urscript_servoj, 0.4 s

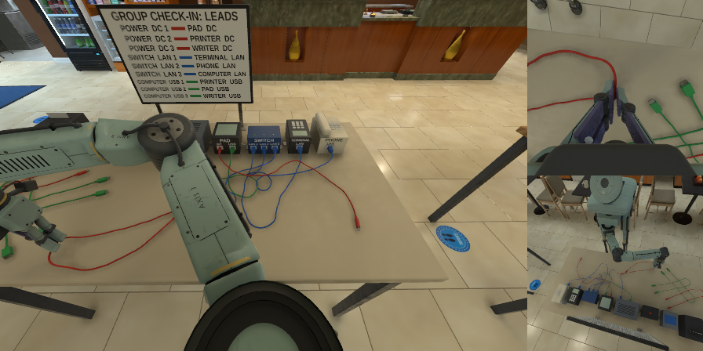R joints -24 105 -89 85 105 -92 -77, 444 522 849, 0 -1 -100, -11 99 -1, 3. Torso joints 564. Base. Head 0 46. Camera 237 0 1295, 70 0 -72, 0 -100 0
servoj([-0.4167, 1.8279, -1.5611, 1.4865, 1.8247, -1.6091, -1.3459])
rq_move(248)
set_torso([0.564])
set_base([0.000, 0.000, 0.0000])
set_head([-0.0013, 0.8010])

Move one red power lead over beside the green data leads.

servoj([-0.4817, 1.7852, -1.6002, 1.4100, 1.7821, -1.5731, -1.3658])
rq_move(203)
set_head([0.0006, 0.8008])
